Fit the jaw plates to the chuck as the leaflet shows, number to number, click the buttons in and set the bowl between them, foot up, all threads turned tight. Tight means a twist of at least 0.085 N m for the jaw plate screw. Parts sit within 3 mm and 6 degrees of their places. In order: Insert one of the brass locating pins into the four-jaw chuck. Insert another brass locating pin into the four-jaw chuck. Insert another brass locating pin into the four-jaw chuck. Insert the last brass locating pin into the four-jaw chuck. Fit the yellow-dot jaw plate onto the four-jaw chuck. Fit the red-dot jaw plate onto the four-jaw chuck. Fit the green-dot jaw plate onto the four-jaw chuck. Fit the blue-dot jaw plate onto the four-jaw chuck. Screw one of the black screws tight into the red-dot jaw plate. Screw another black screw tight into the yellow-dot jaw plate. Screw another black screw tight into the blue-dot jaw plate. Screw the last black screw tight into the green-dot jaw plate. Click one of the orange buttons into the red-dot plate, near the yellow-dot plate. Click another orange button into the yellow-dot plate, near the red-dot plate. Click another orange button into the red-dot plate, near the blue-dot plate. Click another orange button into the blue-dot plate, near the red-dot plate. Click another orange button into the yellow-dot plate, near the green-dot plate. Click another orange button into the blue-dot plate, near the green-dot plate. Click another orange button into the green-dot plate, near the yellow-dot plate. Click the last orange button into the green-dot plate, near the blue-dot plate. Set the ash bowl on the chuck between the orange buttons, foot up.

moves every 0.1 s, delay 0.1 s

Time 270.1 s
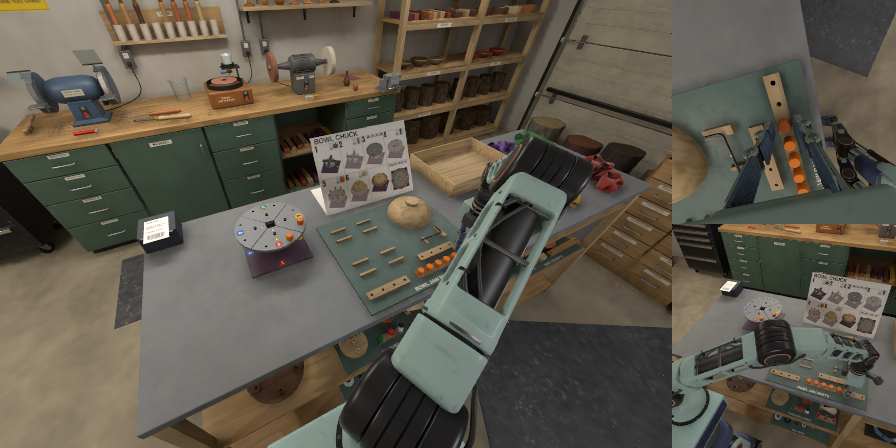C543 R604670398500600500544500410034e569554331

R500499500500500500476
hold
hold
hold
hold
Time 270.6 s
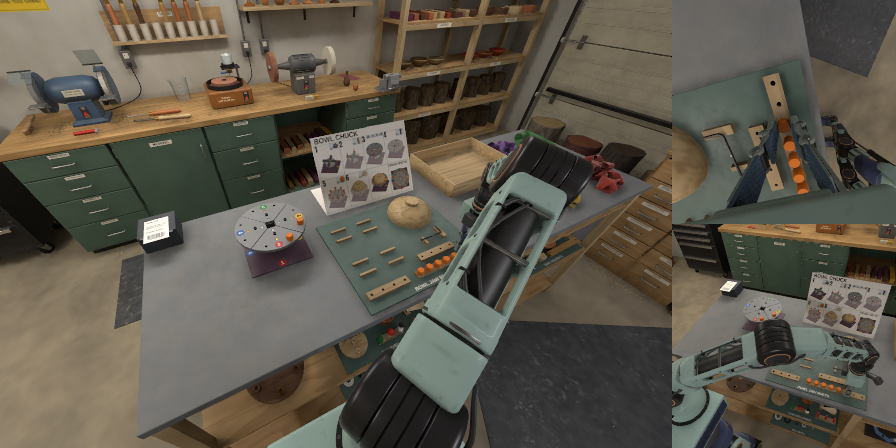C543 R604670398500600500544500410022e569554331

hold
hold
hold
R500489500e502494495
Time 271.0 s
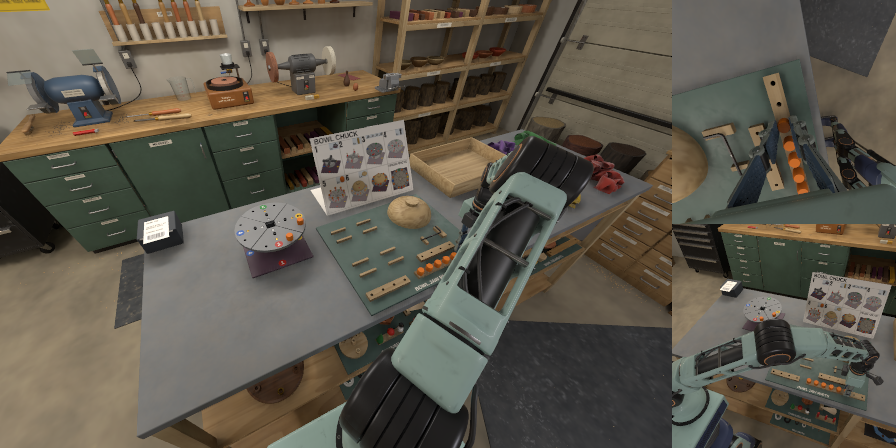C543 R604670398500600500544500410021e569554331

R496477500
R480470498500499500500
R460473496500498501500
R445479496500497500500
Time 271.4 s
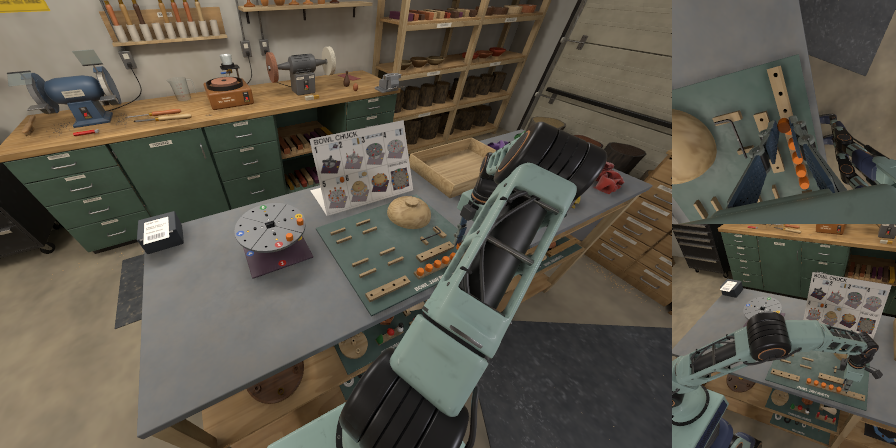C543 R598660398500600500545500411021e567548329

R437486496499496500500
R434489495499496500500
R434489495499496501500e473478495
R434489495500495501500e475481494
